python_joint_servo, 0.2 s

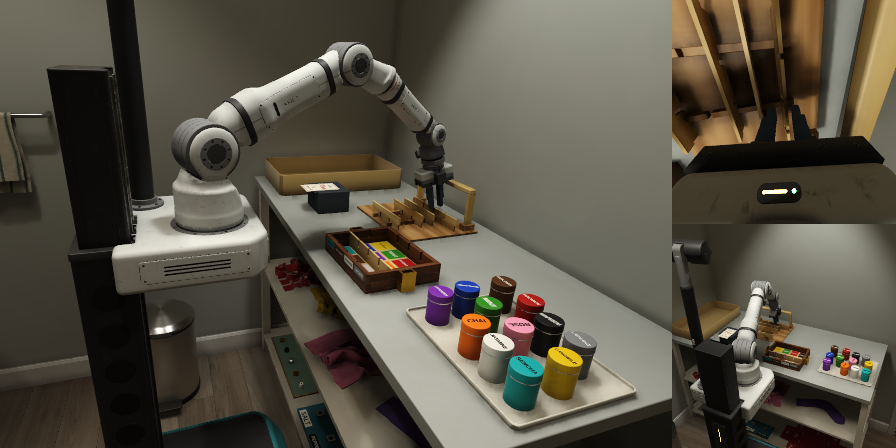R joints -15 59 67 -4 42 -73, 767 179 67, 21 0 -98, 98 1 21, 21. Torso joints 591. Base. Camera -27 -955 497, 35 87 -36, 93 -36 4
arm.servo_j([-0.264, 1.033, 1.170, -0.078, 0.738, -1.269])
arm.gripper.move(0.021)
torso.move(0.591)
base.move(0.000, 0.000, 0.000)

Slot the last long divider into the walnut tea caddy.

arm.servo_j([-0.283, 1.069, 1.134, -0.085, 0.738, -1.245])
